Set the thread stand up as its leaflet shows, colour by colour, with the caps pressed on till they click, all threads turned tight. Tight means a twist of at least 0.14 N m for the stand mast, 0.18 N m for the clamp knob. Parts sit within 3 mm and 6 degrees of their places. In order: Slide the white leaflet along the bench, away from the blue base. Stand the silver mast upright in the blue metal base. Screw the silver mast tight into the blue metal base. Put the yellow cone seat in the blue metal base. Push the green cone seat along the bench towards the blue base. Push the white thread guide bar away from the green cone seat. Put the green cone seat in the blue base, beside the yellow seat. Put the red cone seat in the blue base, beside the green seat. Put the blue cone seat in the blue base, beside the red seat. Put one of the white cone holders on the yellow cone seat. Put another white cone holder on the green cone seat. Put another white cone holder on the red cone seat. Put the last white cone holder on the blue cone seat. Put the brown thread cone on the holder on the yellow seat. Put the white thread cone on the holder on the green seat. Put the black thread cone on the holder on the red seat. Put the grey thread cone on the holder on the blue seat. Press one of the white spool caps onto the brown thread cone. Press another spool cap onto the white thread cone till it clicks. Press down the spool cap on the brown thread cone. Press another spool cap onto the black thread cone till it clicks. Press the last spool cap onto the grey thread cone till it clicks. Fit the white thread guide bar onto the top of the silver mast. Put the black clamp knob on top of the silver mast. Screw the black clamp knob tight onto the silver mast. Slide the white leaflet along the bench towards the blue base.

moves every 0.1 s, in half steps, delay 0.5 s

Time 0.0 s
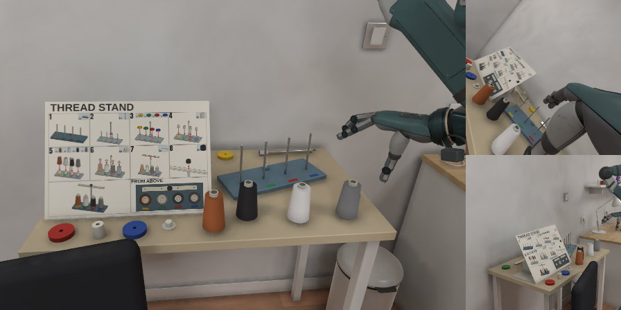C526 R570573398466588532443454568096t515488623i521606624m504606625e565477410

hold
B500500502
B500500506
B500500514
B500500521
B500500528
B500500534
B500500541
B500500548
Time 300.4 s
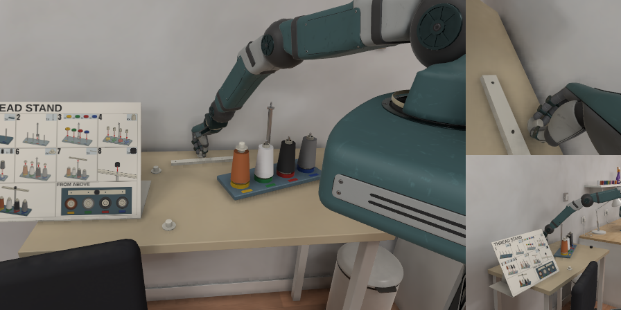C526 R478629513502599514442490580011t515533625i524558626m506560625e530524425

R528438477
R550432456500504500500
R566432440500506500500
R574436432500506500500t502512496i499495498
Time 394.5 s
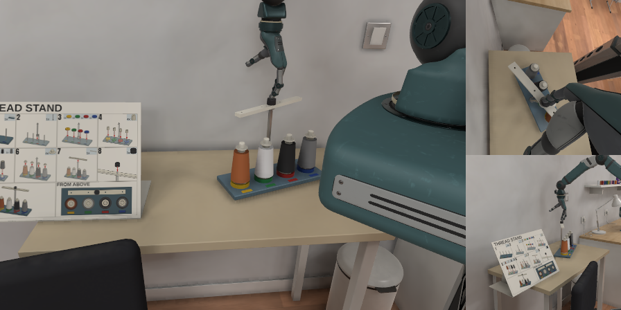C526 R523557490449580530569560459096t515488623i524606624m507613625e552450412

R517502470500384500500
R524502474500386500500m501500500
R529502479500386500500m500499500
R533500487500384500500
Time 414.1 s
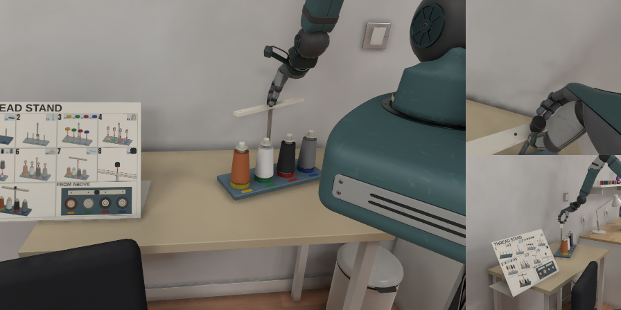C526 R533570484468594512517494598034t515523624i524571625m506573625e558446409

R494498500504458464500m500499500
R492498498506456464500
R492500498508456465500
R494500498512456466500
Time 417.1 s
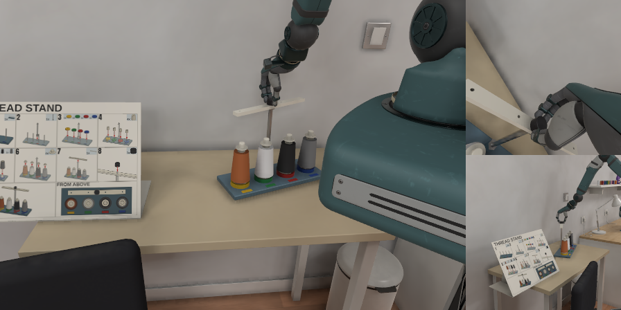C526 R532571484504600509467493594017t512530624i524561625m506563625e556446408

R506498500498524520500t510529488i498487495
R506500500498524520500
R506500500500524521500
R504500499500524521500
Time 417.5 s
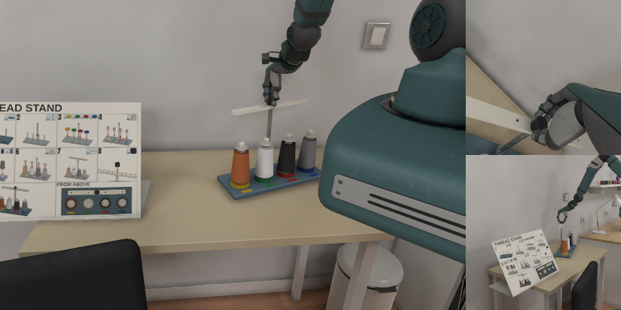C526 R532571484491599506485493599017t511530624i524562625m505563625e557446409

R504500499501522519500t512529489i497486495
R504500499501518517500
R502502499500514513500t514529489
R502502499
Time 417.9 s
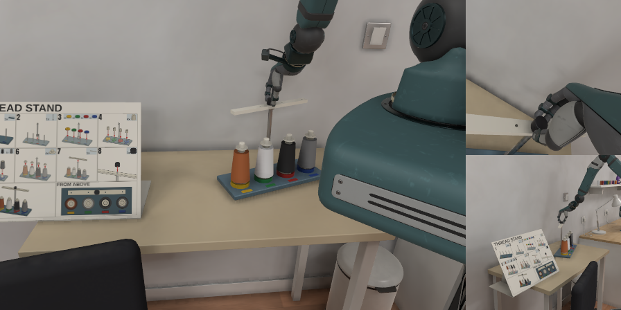C526 R533571484478597508502493600016t510531623i524562625m505563625e557446409

Rt511523492i497489496m500488496
R500502500499502502500t504508498i499496499m500496499
Rt500499500i500501500m500501500
Rt500497500i500503500m500503500
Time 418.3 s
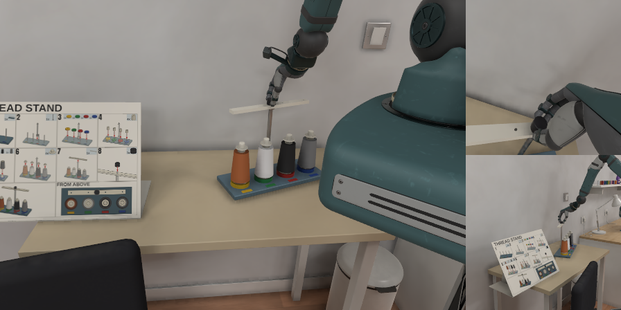C526 R533571484468594512515492599016t509531624i525561625m506563624e558446409

Rt500496500i500505500m500505501
Rt503493500i500508500m500509501
Rt505494500i499507500m500511501
Rt505497500i499504500m500511501
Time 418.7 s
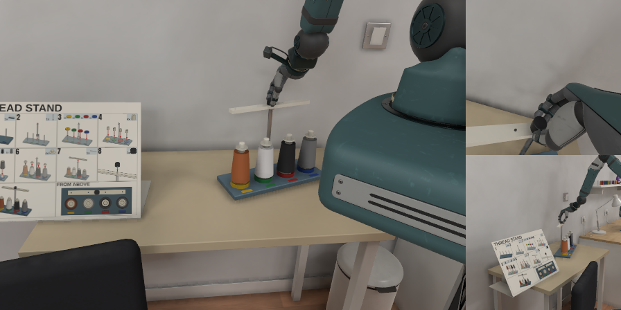C526 R533571484467594513517492598019t509529624i525562625m506563624e558446409

Rm501506501
R500498500m501497500
Rt501501501m500495500
hold
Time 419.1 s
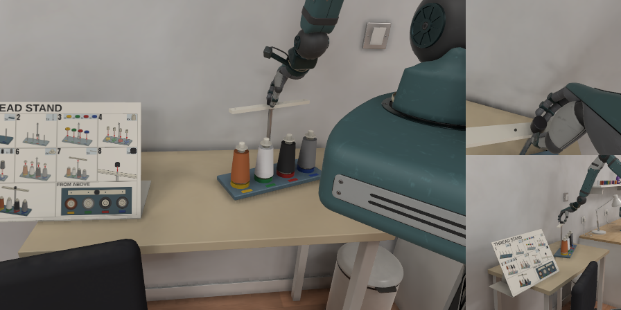C526 R533571484467594513517493598033t512523624i524570625m506571625e558446409

Rm500498500
R500498500
R500484500
R500468500
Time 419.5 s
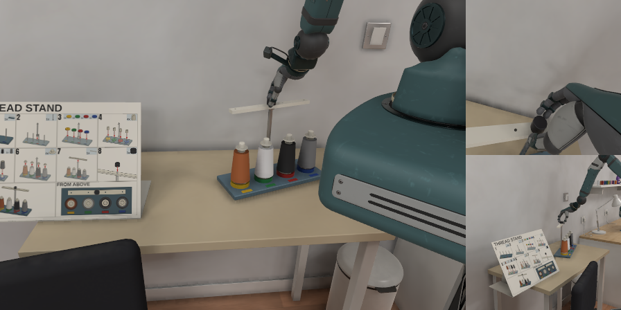C526 R533571484467594513517493598035t515522624i524571625m507573625e558446409

R500458500
R500458500
R500474500
hold
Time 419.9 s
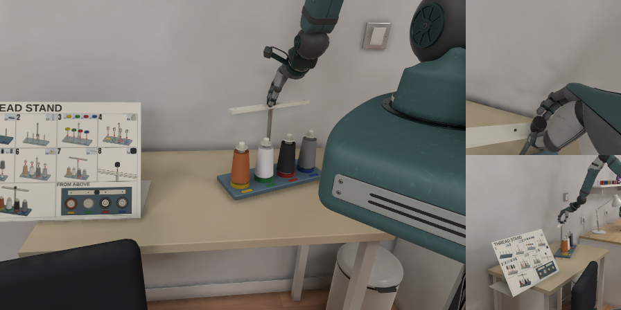C526 R533570484467594513517493598033t515523625i524571625m507571625e558446409

hold
R500500500
hold
Rt500496500i500505501m499496498
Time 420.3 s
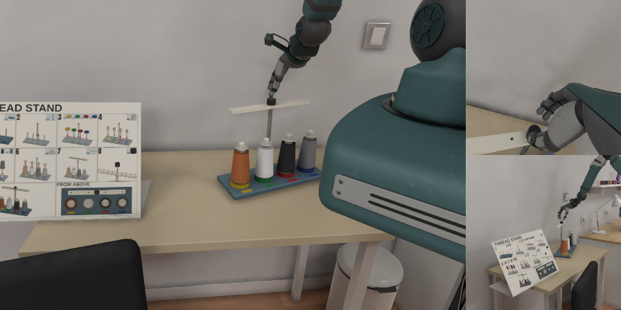C526 R533562484467594513517493598033t515523625i524571625m507571625e559441404

Rt500486501i498516502m498483487
Rt500474501i495526501m499474469
Rt500472499i493525498m500478460
Rt500478497i494518496m501490469
Rm501498481
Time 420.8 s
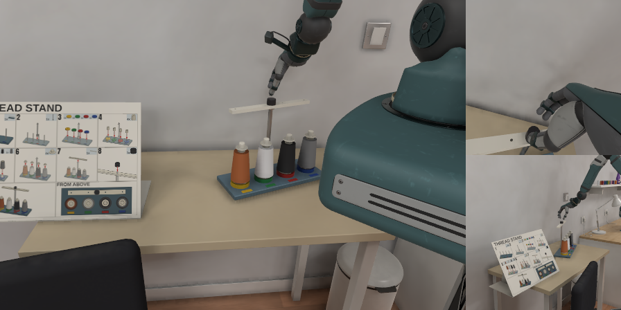C526 R533562484467594513517493598033t515523625i524571625m507571625e559441404

Ri498505498m501500491
hold
hold
hold
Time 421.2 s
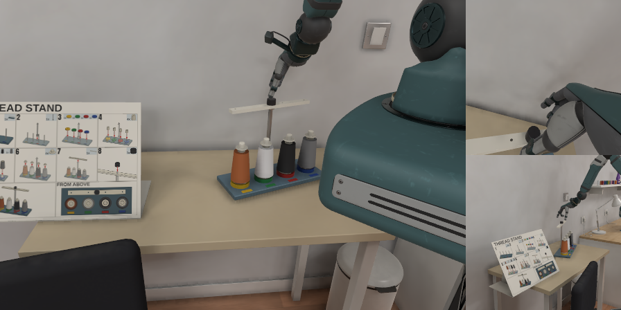C526 R533562484467594513517493598061t515495625i518600626m505543588e559441404

R483502495501500504500t500504501i500499500
R462506489502500509500t500511502i500494501
R437510479501502517500t500516501i500489500
R418512474501504523500t500513500
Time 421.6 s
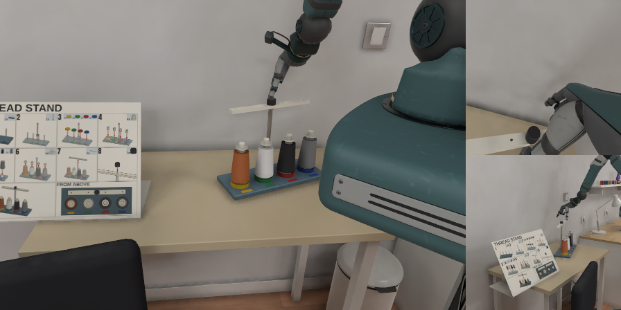C526 R533562484467594513517493598070t515488623i515603625m506543575e559441404

R408516467503508532500t500510500i500495499
R404518463501510540500t500512500i500492499
R409518463500512544500t500514500i500489500
R413516464498512543500t500511500i500489500
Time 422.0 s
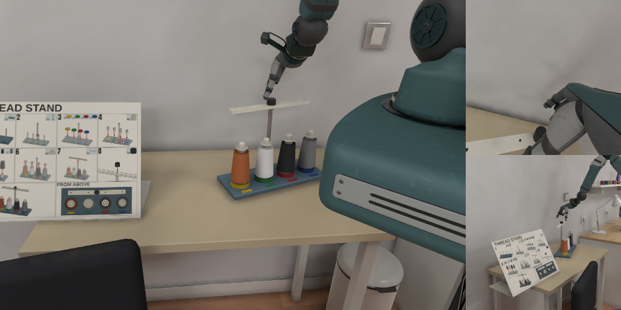C526 R526563482462591513518493598056t515498625i515594627m506543575e556442404

R418516466496512543500t500509500i500488500
R422516467493510544500t500498500i500498500
R425516465493510544500t501507499i501492499m500500498
R427518464491508543500t500502500i500495500m500500499
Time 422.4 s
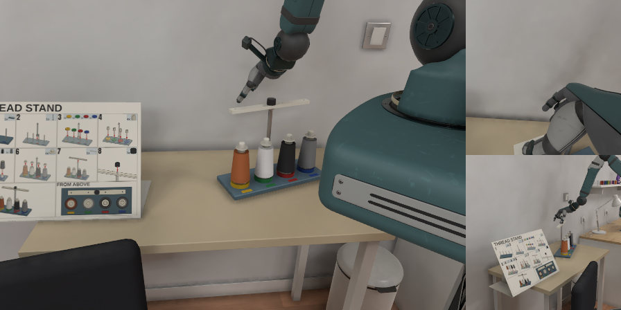C526 R507566475441579517526498597035t515513625i515583625m506543575e547446406

R427520464489508545500t500504500
R425524463487506544500t500502500i500498500
R424532461487504544500t501514497i502486497m500500498
R423538458486502542500t500502500i500499500m500501501
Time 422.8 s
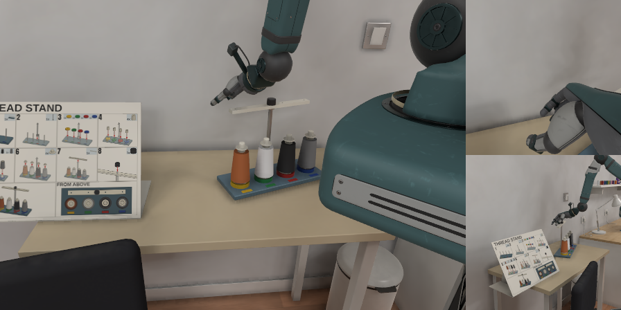C526 R491568469421558520532511594025t515519624i515575625m506543574e538453408

R422544454484500541500t500505499i500494499m500501500
R420544453484498539500t499495501i498507501m500500501
R427542458485496531500t499496501
R438536463487494521500i499505501
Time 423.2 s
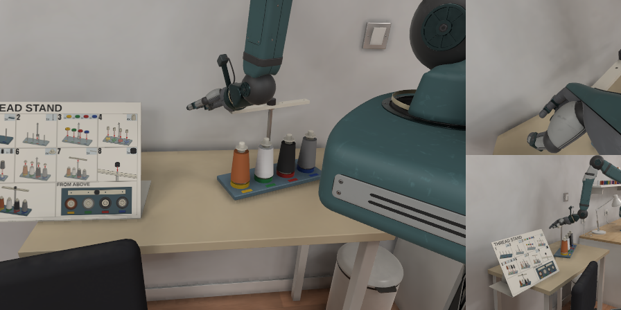C526 R475572461408533520530529591014t516526624i516567625m506543573e526463409

R456526472492494514500
R471520479495496509500
R484510489
hold
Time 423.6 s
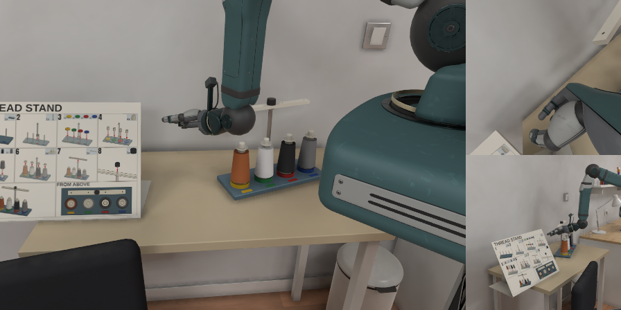C526 R459580452402510517519545587014t515526624i515567625m507543574e514478408

R500500500500500500500
hold
R500500500
hold
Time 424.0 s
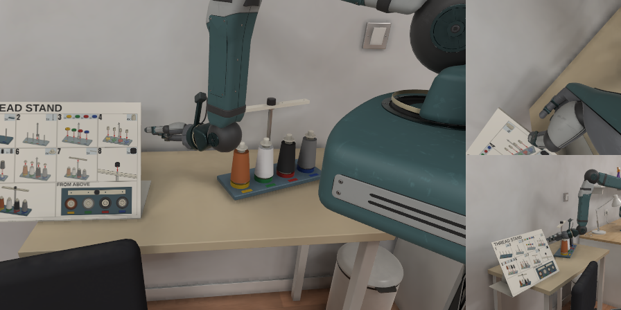C526 R452584448401503514513550585017t515524625i515569626m507543574e510484406

R498500499
R492502498500498500500
R483504495
R476506495500496500500
R474506495500496500500
R476506495500496500500
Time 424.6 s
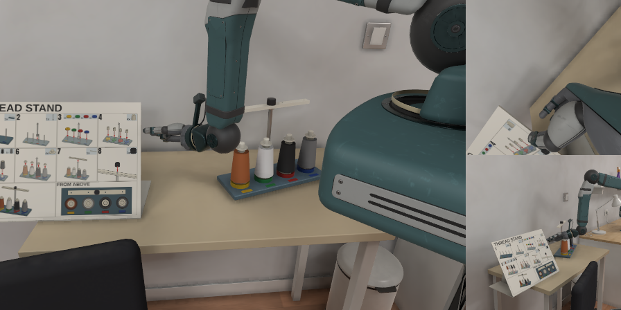C526 R452584448401503513513550585017t515524625i515569626m507543574e509484406

R476506495500496500500
R476506495
R479506494500496500500
R487502496
